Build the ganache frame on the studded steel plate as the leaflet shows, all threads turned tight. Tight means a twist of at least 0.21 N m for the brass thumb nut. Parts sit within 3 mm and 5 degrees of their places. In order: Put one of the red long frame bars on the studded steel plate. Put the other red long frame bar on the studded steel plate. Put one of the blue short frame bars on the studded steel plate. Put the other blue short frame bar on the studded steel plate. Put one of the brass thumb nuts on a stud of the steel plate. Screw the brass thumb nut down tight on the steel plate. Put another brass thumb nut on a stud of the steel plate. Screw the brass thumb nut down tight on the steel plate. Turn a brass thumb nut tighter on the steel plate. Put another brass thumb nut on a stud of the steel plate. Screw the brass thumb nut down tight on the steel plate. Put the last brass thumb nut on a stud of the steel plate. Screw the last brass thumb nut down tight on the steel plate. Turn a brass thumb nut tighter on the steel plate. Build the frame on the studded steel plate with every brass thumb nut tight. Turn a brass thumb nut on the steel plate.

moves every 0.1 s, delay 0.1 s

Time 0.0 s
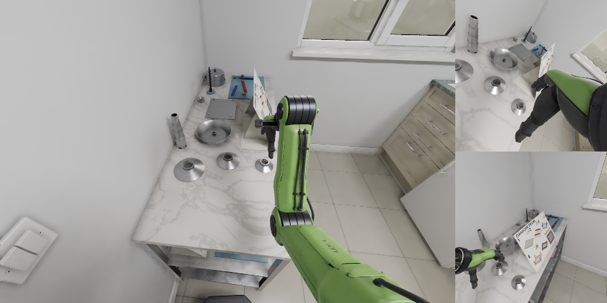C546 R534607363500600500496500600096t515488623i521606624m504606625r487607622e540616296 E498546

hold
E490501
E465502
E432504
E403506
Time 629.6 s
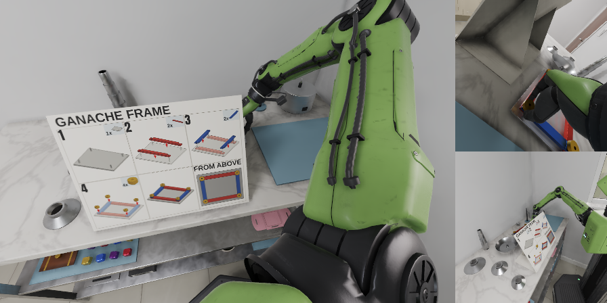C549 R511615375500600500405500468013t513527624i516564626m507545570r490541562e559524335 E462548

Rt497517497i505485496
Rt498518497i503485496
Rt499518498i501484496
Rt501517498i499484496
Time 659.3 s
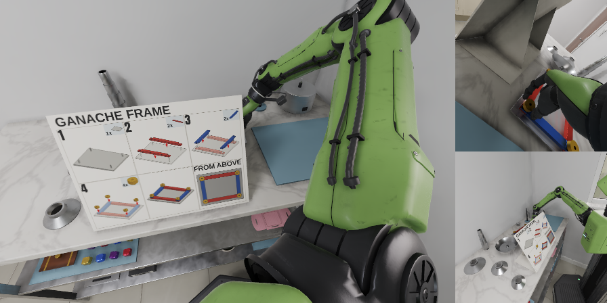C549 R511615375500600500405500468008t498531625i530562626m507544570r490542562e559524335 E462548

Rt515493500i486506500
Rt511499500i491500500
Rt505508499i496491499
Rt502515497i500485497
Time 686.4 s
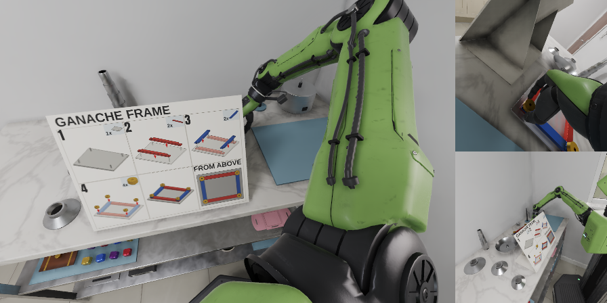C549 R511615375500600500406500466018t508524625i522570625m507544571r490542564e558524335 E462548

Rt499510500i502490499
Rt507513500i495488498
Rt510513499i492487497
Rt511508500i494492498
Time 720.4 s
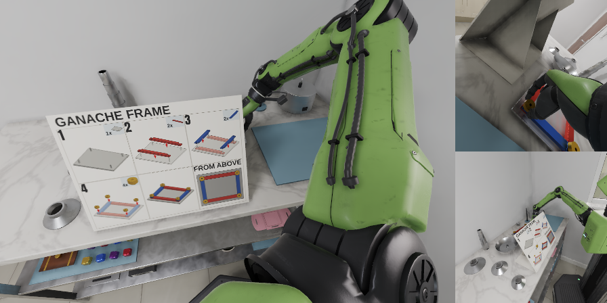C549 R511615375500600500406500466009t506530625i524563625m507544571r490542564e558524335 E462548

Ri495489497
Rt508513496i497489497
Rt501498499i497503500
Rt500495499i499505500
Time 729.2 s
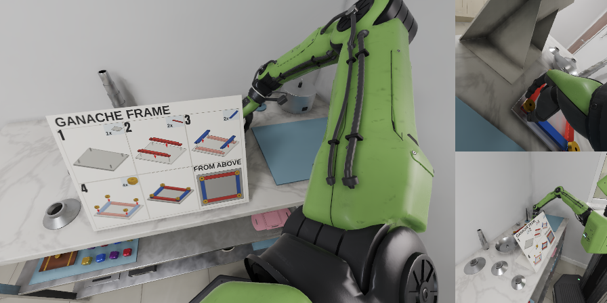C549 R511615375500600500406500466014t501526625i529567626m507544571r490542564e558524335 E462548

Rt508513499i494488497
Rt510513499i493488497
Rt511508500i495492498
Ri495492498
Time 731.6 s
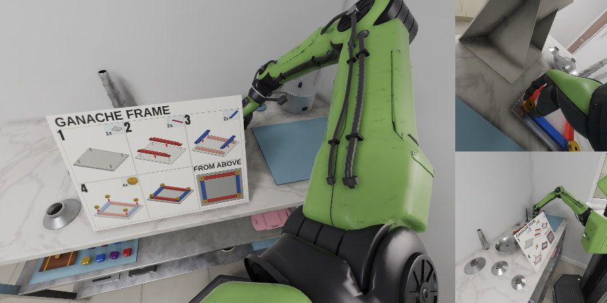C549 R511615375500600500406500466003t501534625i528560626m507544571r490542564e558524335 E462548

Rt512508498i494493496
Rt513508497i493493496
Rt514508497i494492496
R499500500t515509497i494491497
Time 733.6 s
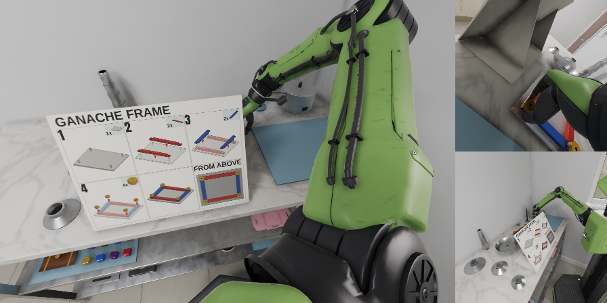C549 R511615375500600500406500467020t515523624i515571625m506544573r490541566e558524335 E462548

Rt500479501i505522501m498526544
Rt500472498i507523499m499551547
Rt501478497i505516498m501558529
Ri505510499m501543511
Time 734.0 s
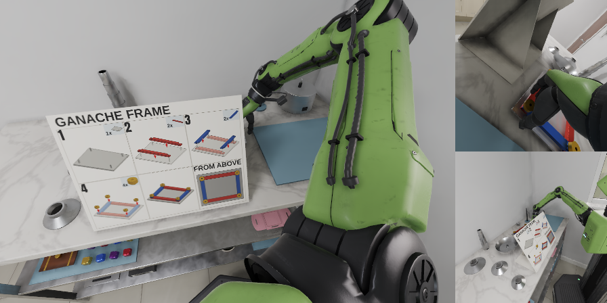C549 R511615375500600500406500467060t515503626i519593627m505564615r490540566e558524335 E462548

Rt500494499m502518500
R500500500t500497499i502505498m501505499
Rt500507501i501499500m501498500
R500500500501498500500t500512501i500491500m500489500
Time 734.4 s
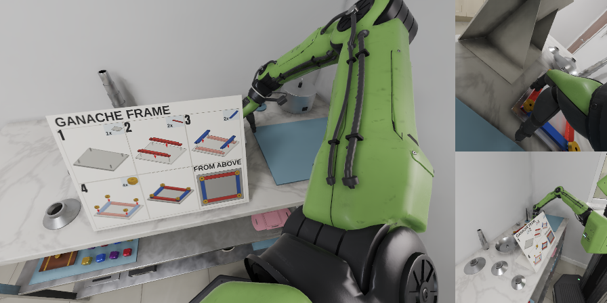C549 R511615375500600500406500466096t515488623i523601626m506605625r490540566e558524335 E462548

R499500501502496500500t500515501m500488500
R499500501502493499500m500489500
R499500500502490498500i500493499m500488500
R499500499502489498500i500491500m500488500
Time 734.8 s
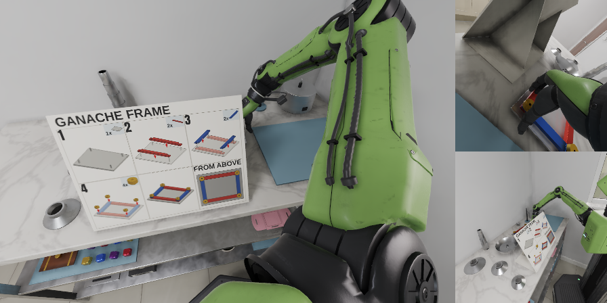C549 R511615375501600502408502461076t515502626i523592626m506594625r490540566e557524335 E462548

R500500499502490499500t500501498i500490500m500488500
R500499500501490499500t500510500i500490500m500488500
R500499500501490499500t500512500i500489500m500489500
R499500499501490499500t500511500i500494500m500495500
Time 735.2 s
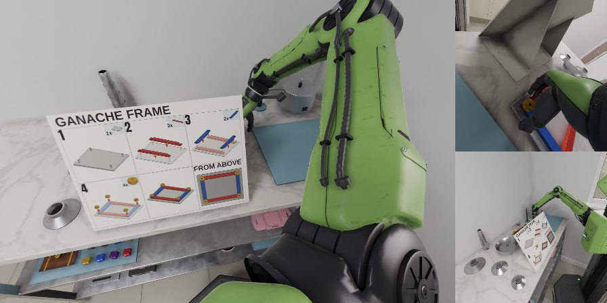C549 R511615375502600505415505447059t515506624i523581626m506579625r490540566e552523337 E462548

R500500499501490499500t500510500i500494500m500497500
R500500500500490499500t500501499i500497499m500497499
R500500500500489498500t499500500m500499500
R500500500500490499500t499500500i500498500
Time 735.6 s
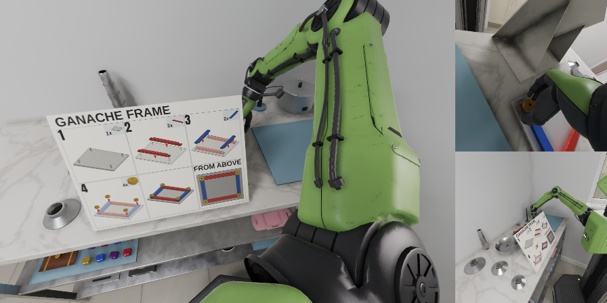C549 R511615375503600506424506435039t516519625i523573626m506572625r490540566e548523338 E462548

R499500500500490499500t500507500i500497500m500498500r500500499
R500500500499490499500t500501500i500501500m500499500r500499500
R500500500499490499500t500505499i500498499m500498499r500500499
R500500500499489500500t500501500i500502500m500501500r500500501
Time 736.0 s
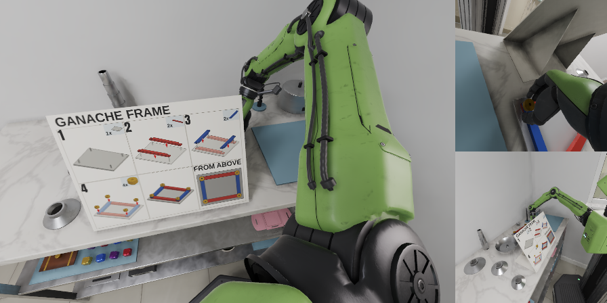C549 R511615375503600506436507424034t515521624i523570625m506571625r490540566e542524339 E462548

R500500500499488500500t500501500
R500500500499492500500
hold
R499500500500499500500r500500499
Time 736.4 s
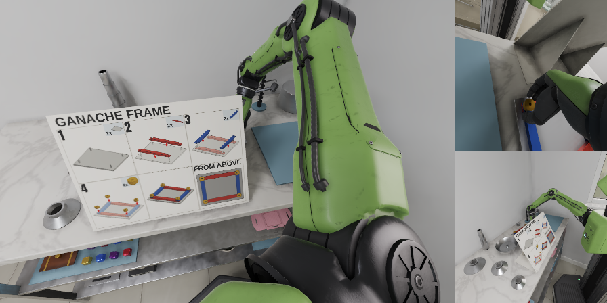C549 R511616375502600505448506415034t515522624i523572625m506571625r490540567e538526340 E462548

hold
Rt500503500i500497500m500497500
Rt500504500i500496500m500495500
Rt500504500i500496500
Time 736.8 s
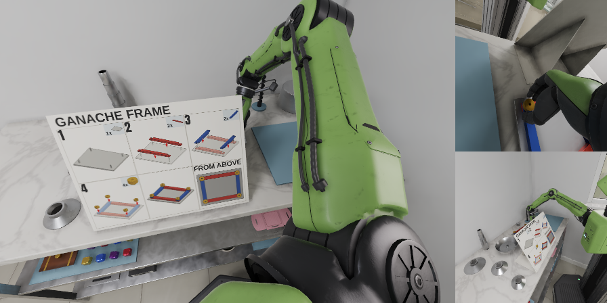C549 R511616375502600505449506414034t515522624i523572625m506571625r490540566e538526340 E462548

Rt500504500i500496500m500495500
R500499499t500504500i500496500m500495500
Ri500496500m500495500
Rt500499500i500496500m500501500
R500500500t500501500i501500500m500499500
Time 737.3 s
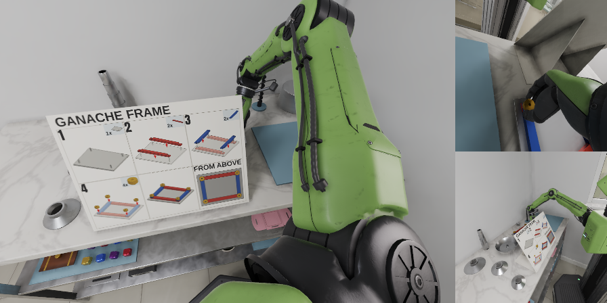C549 R511615375502600505449506414024t515526625i524565626m506565626r490540566e538526340 E462548

Rt501514496i500495498m500493497r500500499
Rt503527492i499490497m499487495r500500497
Rt503526491i498489496
Ri498488497m499487495r500500497
Rt503525491i498487496r500500497
Rt503527490m500487494
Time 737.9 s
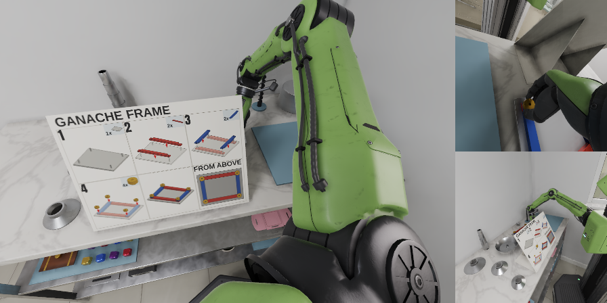C549 R511615375502600505448506414020t515529624i524564625m506563625r490540563e538526340 E462548

Rt504530488i497485495m500486494r500500497
R500500499500501500500t505534486i497483494m500484493r500501497
R500500499500504500500
R500500499501507500500r500501498
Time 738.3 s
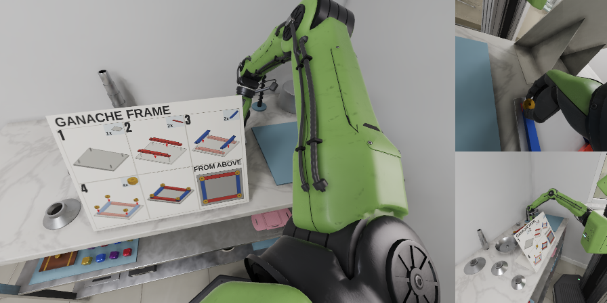C549 R511616375502600505448506415019t514529624i524564625m506562625r490541559e538525340 E462548

R500500499501508500500t506534485r500501498
R500500499501508500500
R500500499500508500500
R500500499501509500500
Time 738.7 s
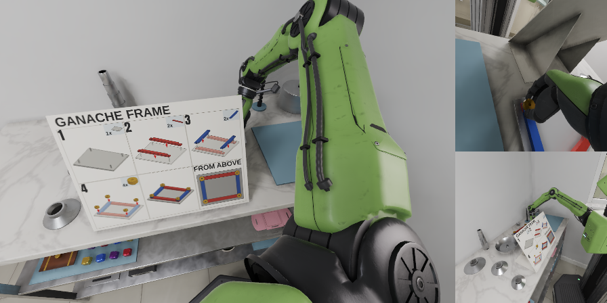C549 R511616375503600506439507421019t512529624i524563625m506562625r490542557e541524339 E462548

R500500499501509500500
R500500499500508501500t510534485r500501499
R499500500500508501500
R499500500500508500500
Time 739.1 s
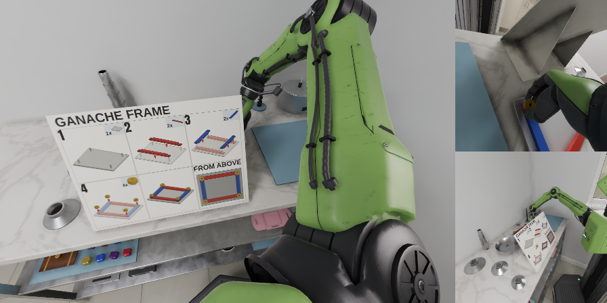C549 R511616375503600506430507429019t512529624i524562625m507563625r490542556e545524338 E462548

R500500500500509500500
R500500500501509501500
R500500500501508501500t511534485m499483492
R500500500500508501500
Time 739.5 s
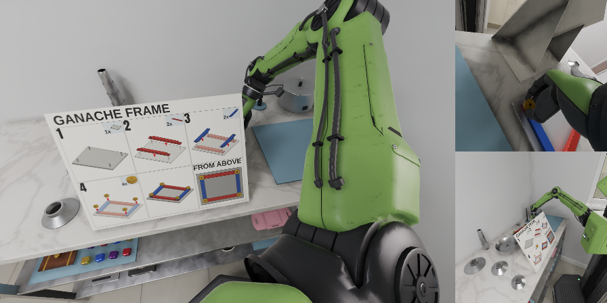C549 R511615375503600506422506438018t512529624i525562625m507563625r490543555e549523337 E462548

R499500500499509500500
R499500500499509501500t513534485m498482491
R499500500499508501500
R499500500499508501500
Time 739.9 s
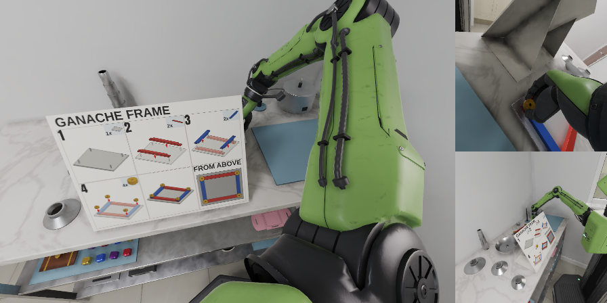C549 R511616375502600505415504448018t511529624i525562625m507563626r490543555e552523336 E462548

R499500500499510501500
R499499500499510501500
R499499500499507501500t514534485
hold
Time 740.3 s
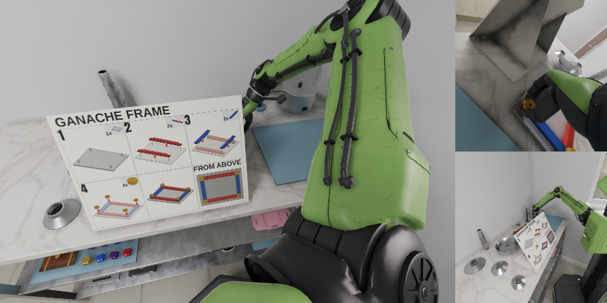C549 R511616375501600503409502459018t512529624i525562625m506563625r490543555e556524336 E462548

hold
hold
hold
hold
hold
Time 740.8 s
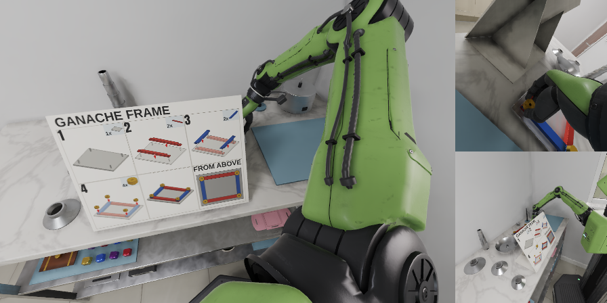C549 R511616375501600502408502461019t514529624i525562625m506563625r490543555e556524335 E462548

Rt508520494i497491497m500490496
Rt501502500i500499500m500499500
Rt500499500i500501500m500501500
Rt500498500i500503500m500503500
Rt501498500i500504500m500504500
R500500500t501494500i500508500m500507500r500499502
Rt502494499i500507500r500499505
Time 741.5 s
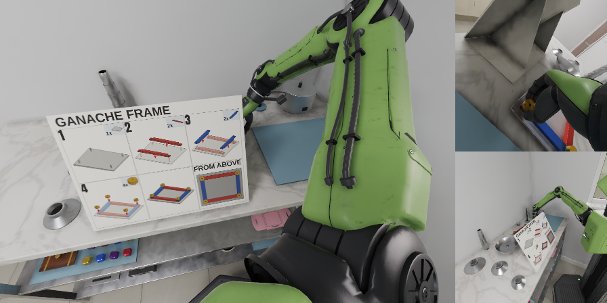C549 R511615375501600502408502461025t513525625i525565625m506566626r490543555e557524335 E462548

Rt501496499i499505500r500499506
Rt501500500r500499505
Rr500499505
Rr500499504
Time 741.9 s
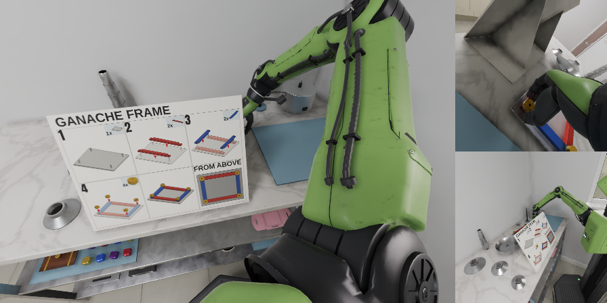C549 R511616375501600502408502461036t515520624i524572625m506571626r490542561e557524335 E462548

Rr500499503
hold
Rr500500501
R500500500r500500501
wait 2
R500500500501496499500
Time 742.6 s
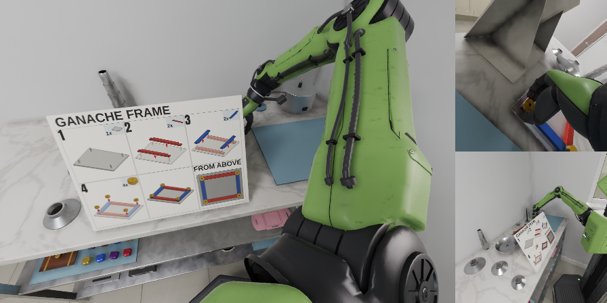C549 R511616375501600502408502461035t515522624i524572625m506572626r490540566e557524335 E462548

R500500499501491499500
R499500499502488498500
R499500499502487498500
R499499499501486498500
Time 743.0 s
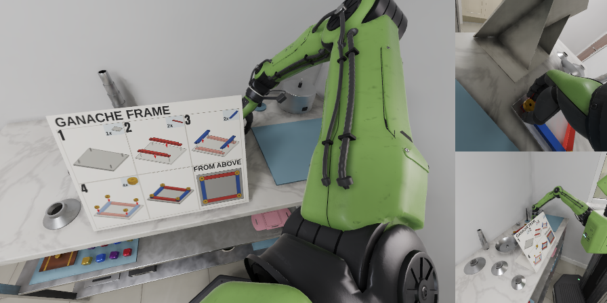C549 R511616375502600504413504451035t515522624i524572625m506572626r490540566e553523336 E462548

R500500499501486499500
R500500500501485499500
R500500500500485498500
R499500500500490499500
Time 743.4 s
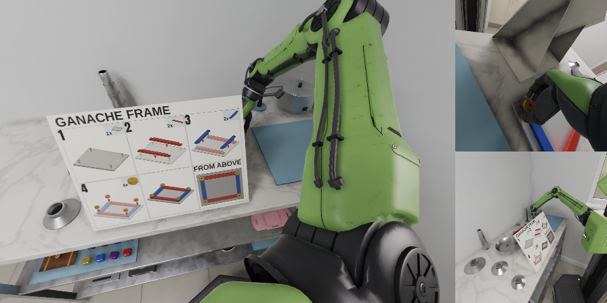C549 R511616375503600506425506434035t515522624i524572625m506572626r490540566e547523338 E462548

hold
hold
Rt500504500i500498500m500496500
Rt500505500i500496500m500495500
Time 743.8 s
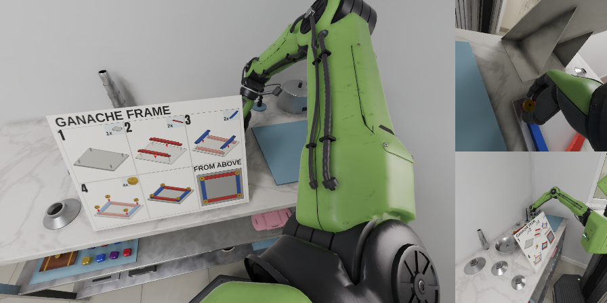C549 R511616375503600507432507427035t515522624i524572625m506571626r490540566e544524339 E462548

Rt500505500m500494500
R500499500t500505500i500496500m500494500
Rt500500499i500496501m500494500
Rt500499500m500494500
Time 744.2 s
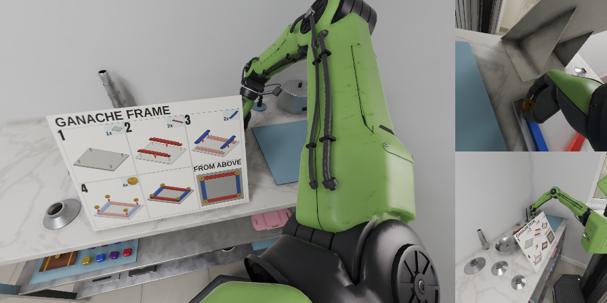C549 R511616375503600507432507427026t515526625i524568625m506565626r490540566e544524338 E462548

Ri500495500m500499499
Ri500493499m500500499
Ri500493500
Rt500508499i499496499m500495499
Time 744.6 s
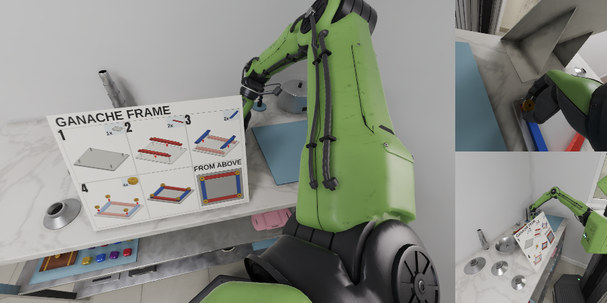C549 R511615375503600507431507427024t515524625i524563626m506564626r490540566e544524339 E462548

Rt502521494i498490496m499488496r500500497
Rt503533488i497484493m499483493
Rt503531489m499485493r500500497
Rt503531489i497483494m500484493r500500497
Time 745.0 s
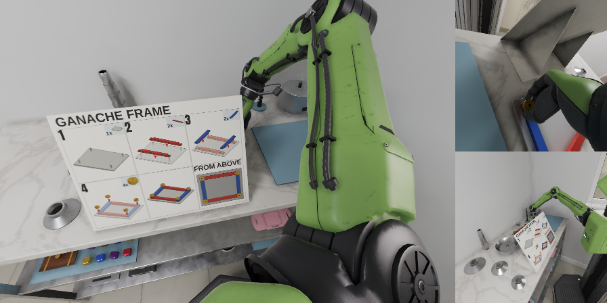C549 R511615375503600507431507428020t515527624i524562626m506562626r490540564e544524338 E462548

Rt503533487i496481493m500483492r500500497
Rt503534486m499482492
Rr500501497
hold
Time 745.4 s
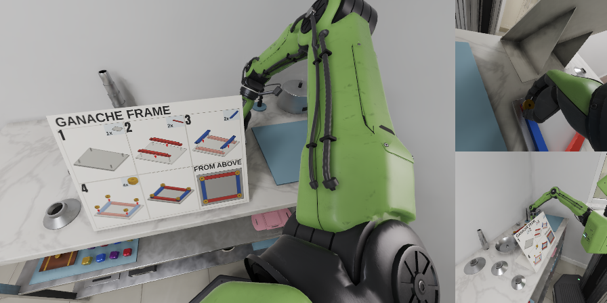C549 R511615375503600507431507428020t516527625i524562626m507562625r490540561e545523338 E462548

R500500500500503500500
R501500501500507500500m502484492r500501497
R501500501500508500500
R501500500500508501500
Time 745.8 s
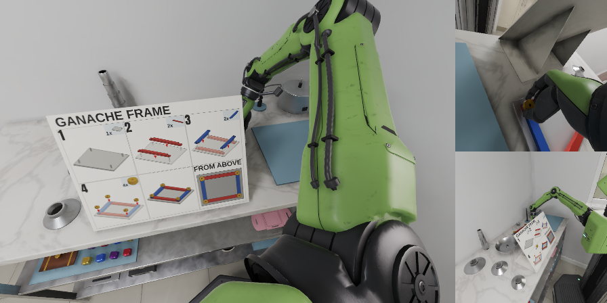C549 R511615375503600506428506431018t515528624i523562626m504561625r490542558e546523338 E462548

R501500500500508501500
R501500500500508501500
R501500500499508501500
R501500501499508500500
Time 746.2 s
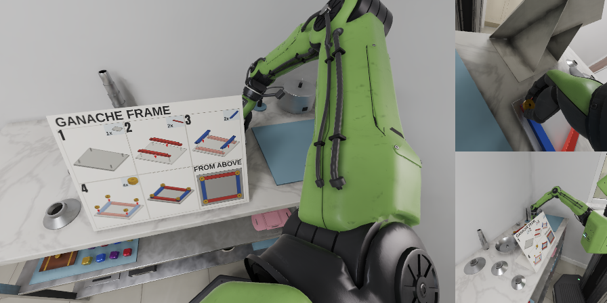C549 R511615375502600506420505440019t513528624i524562626m506562626r490542556e550523337 E462548

R501500501499508500500m499481490r500501500
R501500501499509501500
R501500501499509501500
R501500501499508501500
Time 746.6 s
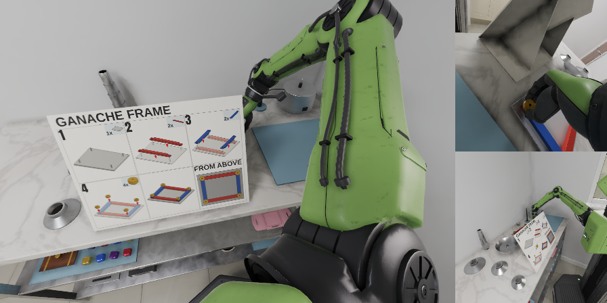C549 R511615375502600504413504450019t511529624i524562626m508563626r490543556e554523336 E462548

R501500501499508501500
R501500501499508501500t510533487m496479490
R501500501499508501500
R501500502498509501500t512533486m498478489
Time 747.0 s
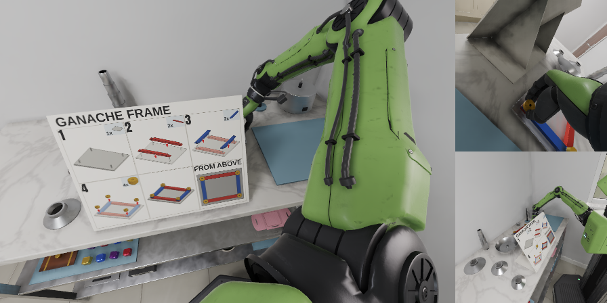C549 R511615375501600502408501460018t509529624i524561626m507563626r490543556e557524335 E462548

R500500502498509501500t513532487m502480490
R500500501498509502500
R502500498497509502500i496479492
R502500498497509502500t511532486i496478491m500485492
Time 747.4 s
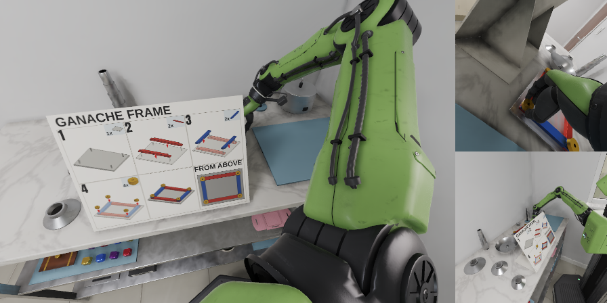C549 R511615375499600499404499472016t511530624i524563626m505559625r490543556e561525334 E462548

R501500498497506501500
hold
Rt514531487
R501500498500501500500
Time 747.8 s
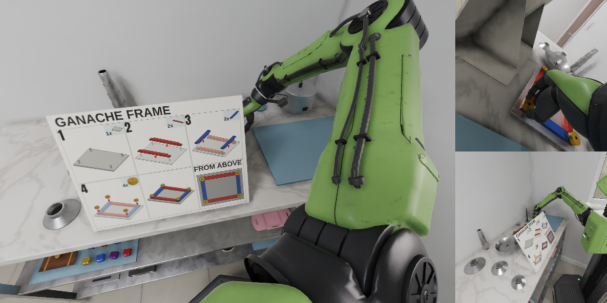C549 R511615375497600496402497481016t510531623i523564626m504559625r490543556e563525333 E462548

hold
hold
hold
R501499499500500500500t515531486i497477490
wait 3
Rt511521493i498484494m501489495
Rt503505499i499496499m500497499
Rt500499500i500501500m500501500
Rt500497500i499502500m500502500
Rt501496500i499503500m500502500
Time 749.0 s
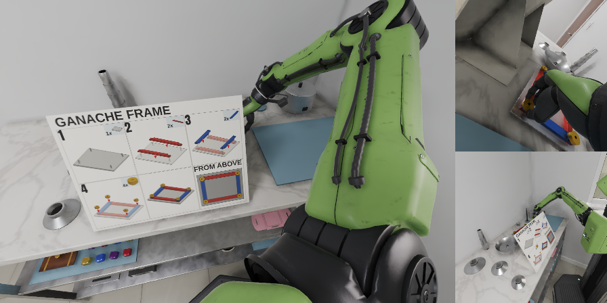C549 R511615375497600497402497481018t510530623i524565626m504561625r490543556e563525333 E462548

Rt501495500i499505499m500504499r500500501
Rt503493500i500507499m501509499r500498505
Rt503495501i500505499m502510499r500497506
Rt503497501i501502500m502506500r500498507
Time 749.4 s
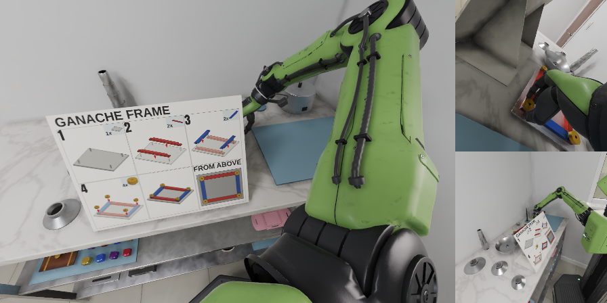C549 R511615375497600496402496481029t511524623i523571626m504567625r490543557e563526334 E462548

Rt502499501r500499505
Rt502500500i500499500m501499501r500500504
Ri500499500
hold
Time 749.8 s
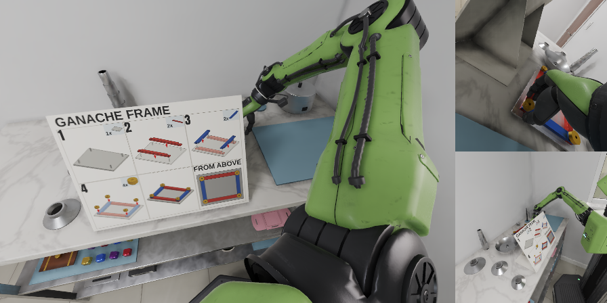C549 R511615375497600496402497481036t514522624i524572626m506572625r490540565e563526334 E462548

hold
R500489500499497500500t500497500i500503500m500503500
R500478501498494500500
R498476507499497498500
R497481514501503496500
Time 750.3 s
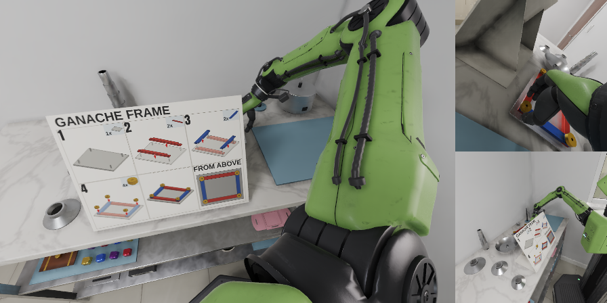C549 R511611375497600495403496477039t515520624i524574626m506574626r490540566e561524333 E462548

R497493519502509495500
R498504521504514495500
R498507524505515496500
R497503527507515495500
